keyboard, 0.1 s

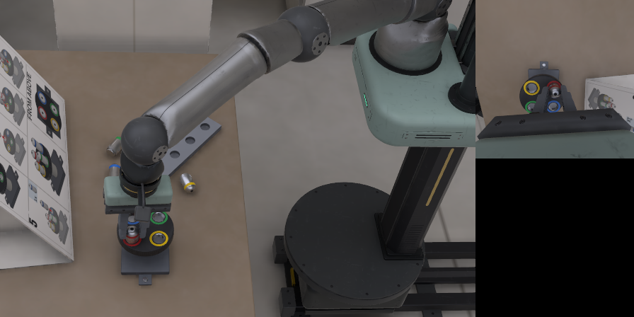R -79 1172 821, -9 99 -9, -98 -11 -20, 24. Camera 1273, 7 76 65, 100 -9 0

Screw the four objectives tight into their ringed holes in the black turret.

> k1 e12 l1 x6
